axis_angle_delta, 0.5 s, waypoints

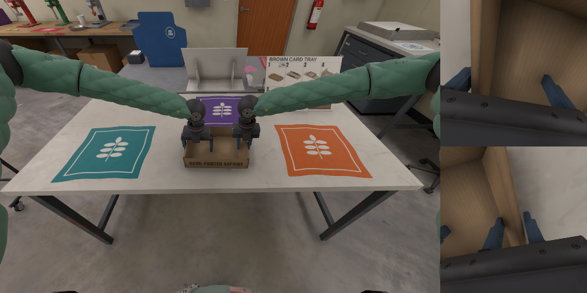R 691 -108 33, 0 0 -100, -2 -100 0, 36. L 695 100 16, 0 2 -100, -2 -100 -2, 108. Base. Head 0 45. Camera 143 0 588, 70 0 -71, 0 -100 0

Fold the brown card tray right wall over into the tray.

right position: 0.0 -0.4 -0.8; rotation: -0.36 0.69 -0.63 0.3; gripper: 1.2
left position: 0.0 0.2 -0.6; rotation: 0.99 0.03 0.17 1.7; gripper: 10.9
base: 0.0 0.0 0.0
head: 0.0 -0.1
